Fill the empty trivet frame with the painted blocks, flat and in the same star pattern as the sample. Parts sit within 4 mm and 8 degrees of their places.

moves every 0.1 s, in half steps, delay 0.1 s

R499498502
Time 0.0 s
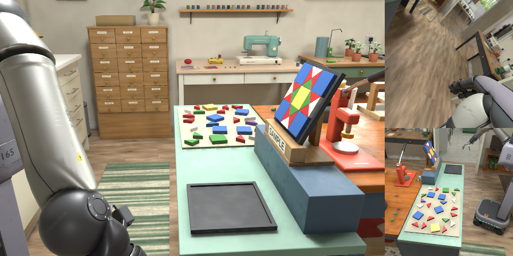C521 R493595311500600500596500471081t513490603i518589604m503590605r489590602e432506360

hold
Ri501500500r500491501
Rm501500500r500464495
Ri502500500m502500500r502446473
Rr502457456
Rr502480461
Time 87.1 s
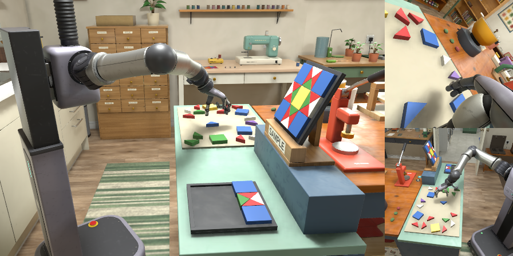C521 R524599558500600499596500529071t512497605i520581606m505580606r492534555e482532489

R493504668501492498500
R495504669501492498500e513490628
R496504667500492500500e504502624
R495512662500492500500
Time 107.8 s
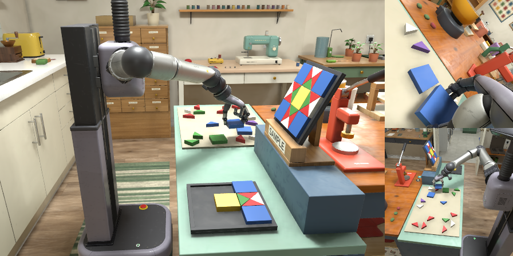C521 R538598518501600501599499515053t513505605i519571605m505571605r492536546e458538466

R458504339498564503500e396636491
R456504335498566503500e412612507
R454504334498566503500e426590515
R454504334498566503500e444566517
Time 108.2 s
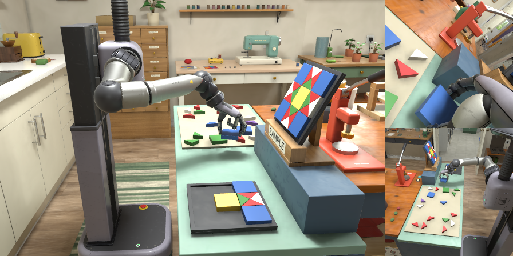C521 R531598491501600501597499478053t513505605i519571605m505571605r492536546e440562463

R455504333498566503500e455548515
R455504333498566503500
R455504333498566503500
R454502334498566503500
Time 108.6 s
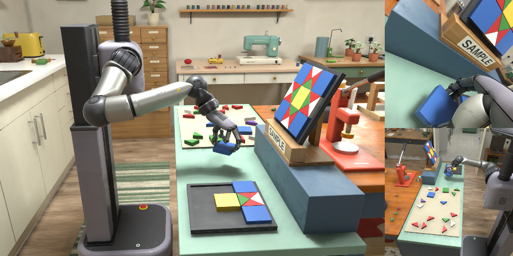C521 R523599460501600501579500439053t513505605i519571605m505571605r492536546e430572466

R454502334499566502500e504494498
R454502334499566502500e513488495
R454502334499566502500e526480491
R456504338498564503500e532468488
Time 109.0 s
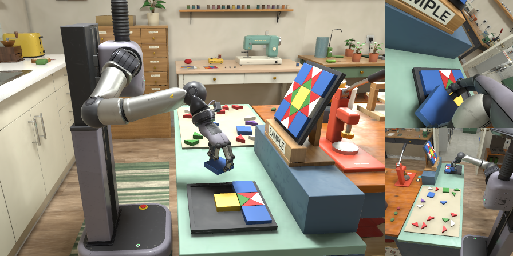C521 R516599432501600501550500414053t513505605i519571605m505571605r492536546e431571466

R458510347498562503500e544460486
R463520364498556503500e545452488
R470532389497546501500
R477534421497532501500
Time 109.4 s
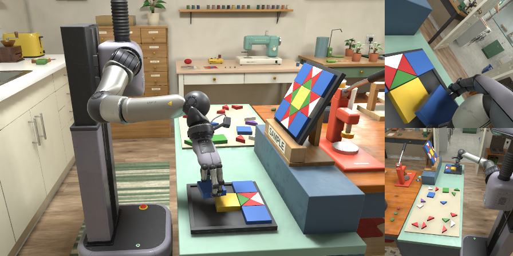C521 R510601409500600501521501402053t513505605i519571605m505571605r492536546e436567464

R484528453497518501500
R490518476497510501500
hold
hold
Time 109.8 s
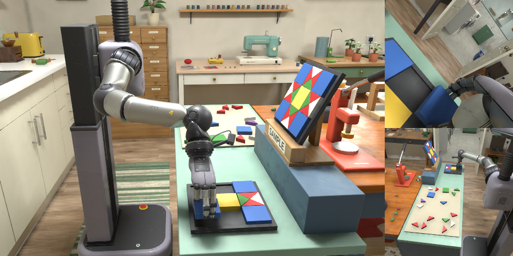C521 R507606399500600500507500400053t513505605i519571605m505571605r492536546e441561463

hold
hold
R500502500500498500500
R503506499500496500500
R503510499
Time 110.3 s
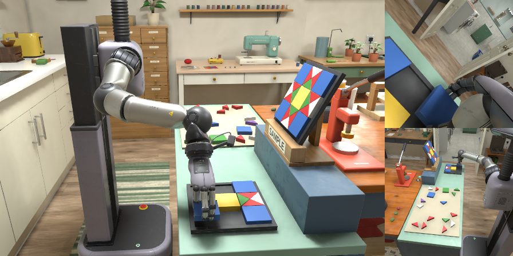C521 R507607398500600500506500400053t513505605i519571605m505571605r492536546e441561463

R503512499
R502512501
R501512503
R501512503
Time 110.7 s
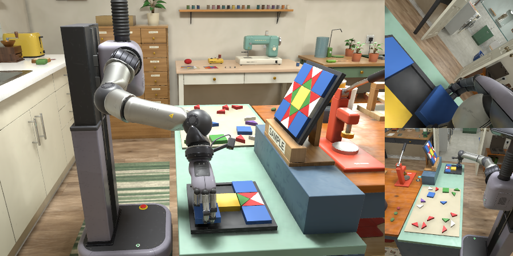C521 R507609398500600500508500400053t513505605i519571605m505571605r492536546e441561463

R499512504
R498510503
R499510504
R501508503
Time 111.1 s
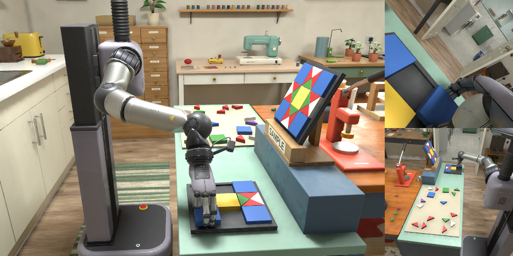C521 R507610398500600500508500400053t513505605i519571605m505571605r492536546e441561463

hold
hold
hold
Rt500508500i500496500m500496500
Rt500503500i500499500m500499500
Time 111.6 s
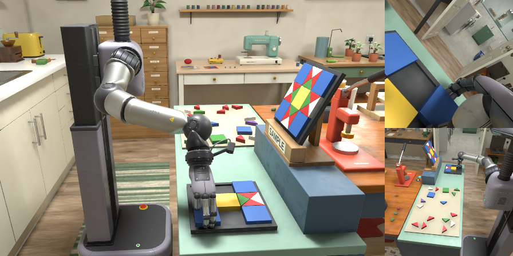C521 R507611398500600500508500400053t513505605i519571605m505571605r492536546e441561463

Rt500499500i500501500m500501500
R499498502t500498500i500502500m500502500
R499490502t500497500i500503500m500503500
R499480504t500496500i500504500m500504500
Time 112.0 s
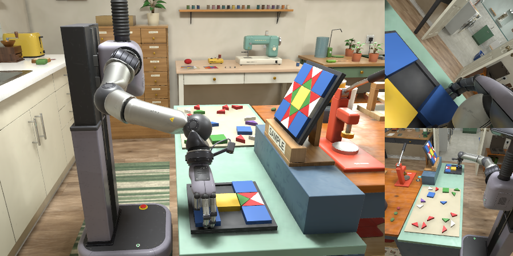C521 R507611398500600500508500400057t513503604i520573605m505573605r492536546e441561463

R504464512t500494500i500508500m500508500r500499504
R509452528t500496500r500498506
R517448556i500504500r500498507
R526452586500502500500
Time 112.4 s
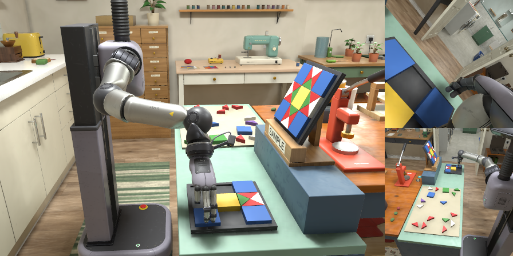C521 R508606400500600500508500400069t513498605i520580605m505580605r492535550e440562463

R535468617r500500503
R542484639500504500500
R548496652502504501500e516492499
R549500658502504501500r500500501e527474497
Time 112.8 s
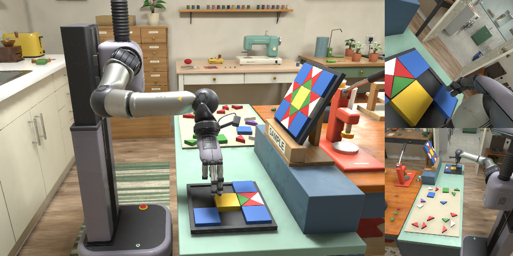C521 R513599417501600499507499400071t513498605i520581605m505581605r492534555e438563463

R552502660502504501500
R549500661500504500500
R549502661502504501500
R547502660502504501500
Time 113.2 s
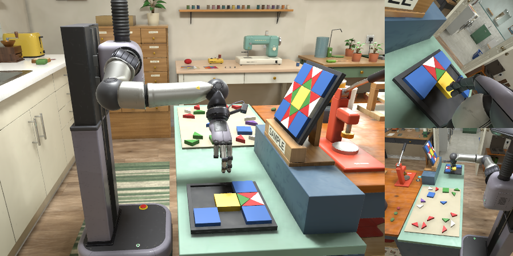C521 R522599444501600499504499400071t513498605i520581605m505581605r492534555e444555463

R547504660502506501500
R548504662502506501500
R548504662502506501500e617420569
R550504664e615442580
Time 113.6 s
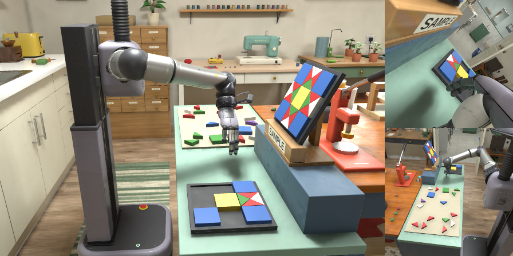C521 R531599474500600499501499400071t513498605i520581605m505581605r492534555e467532471

R550504664503504499500e611458589
R550504664503504499500e606470600
R548504662503504499500e598480607
R546504661502504501500e589490613
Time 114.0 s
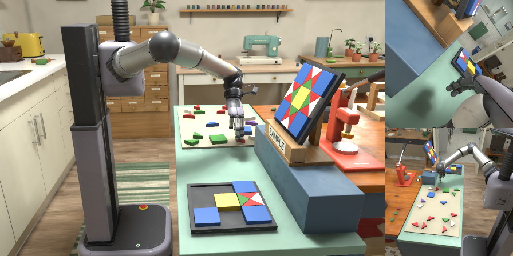C521 R540599501500600499498499400071t513498605i520581605m505581605r492534555e486526488

R545512656502504501500e580500616
R543522645e569516611
R536536620501502498500
R525546593501502498500
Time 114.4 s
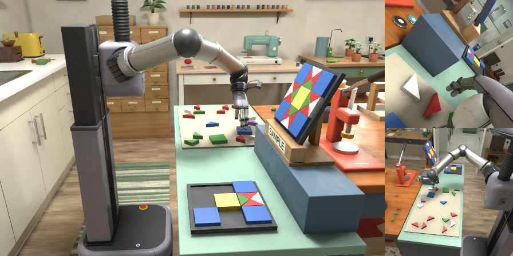C521 R547600524499600499496499400071t513498605i520581605m505581605r492534555e497527503

R515542559
R507532532
R503518514
hold
